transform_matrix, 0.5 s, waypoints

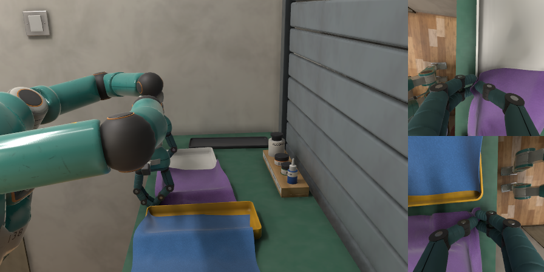R 435 74 20, 0 -1 -100, -100 7 0, 0, tips 0 -5 142, 12 7 145, -12 6 145. L 449 275 44, 7 1 -100, 100 -2 7, 0, tips 0 6 142, 12 -7 144, -12 -7 144. Base. Camera 497 -819 477, 7 95 -31, 100 -8 -3
right matrix: -0.071 -0.997 0.002 0.435 -0.997 0.071 -0.005 0.074 0.005 -0.002 -1.000 0.020; gripper: 0.000; thumb: 0.000 -0.005 0.142; index: 0.012 0.007 0.145; middle: -0.012 0.006 0.145
left matrix: 0.020 0.997 0.069 0.449 1.000 -0.021 0.005 0.275 0.007 0.069 -0.998 0.044; gripper: 0.000; thumb: 0.000 0.006 0.142; index: 0.012 -0.007 0.144; middle: -0.012 -0.007 0.144
base: 0.000 0.000 0.000

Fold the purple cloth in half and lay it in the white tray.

right matrix: -0.074 -0.997 0.002 0.435 -0.997 0.074 -0.007 0.074 0.007 -0.003 -1.000 0.020; thumb: 0.000 0.003 0.139; index: 0.012 -0.001 0.142; middle: -0.012 -0.002 0.142
left matrix: 0.020 0.997 0.068 0.446 1.000 -0.020 0.005 0.276 0.006 0.068 -0.998 0.045; thumb: 0.000 -0.001 0.139; index: 0.012 0.000 0.142; middle: -0.012 0.000 0.142
